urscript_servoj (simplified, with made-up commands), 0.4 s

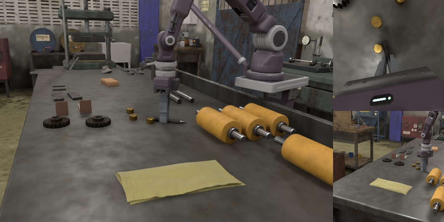R joints 15 47 -5 115 12 19 23, 437 -154 14, 1 0 -100, -79 -61 -1, 14. Camera 986 524 301, -61 -74 -29, -78 63 2
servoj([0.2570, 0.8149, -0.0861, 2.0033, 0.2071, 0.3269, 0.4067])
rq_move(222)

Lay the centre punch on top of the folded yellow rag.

servoj([0.2505, 0.7904, -0.0935, 2.0089, 0.2047, 0.3429, 0.4102])
rq_move(255)
